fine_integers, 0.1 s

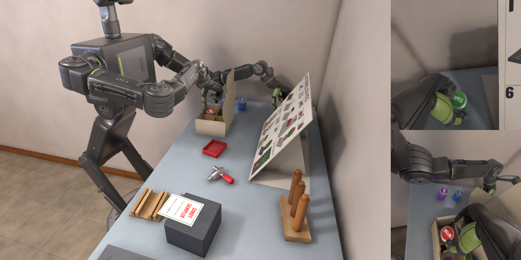R 345 216 108, -12 7 -99, 52 85 0, 31, tips 16 15 124, 15 78 125, 7 44 74, -10 40 66, -22 40 59. L 650 386 59, 19 -36 -91, -88 -48 0, 38, tips 15 -10 124, 15 -83 125, 6 -43 75, -10 -40 66, -21 -39 59. Base. Camera 778 -726 571, -42 75 -51, 89 46 -5
34472,21615,10770,-8120,-28899,-560,3150,1562,1452,12433,1536,7820,12547,653,4384,7449,-983,4026,6580,-2155,3951,5924,64976,38618,5876,24742,-14744,5198,3803,1503,-1022,12426,1505,-8325,12532,612,-4326,7462,-991,-4019,6584,-2101,-3947,5932,0,0,0

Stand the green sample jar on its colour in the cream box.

34458,21627,10773,-8118,-28901,-559,3113,1560,1396,12431,1538,7767,12554,655,4388,7375,-985,4029,6581,-2094,3958,5876,64991,38522,5652,24755,-14740,5201,3774,1497,-1012,12424,1483,-8259,12533,614,-4327,7473,-994,-4022,6560,-2074,-3950,5934,-4,11,3
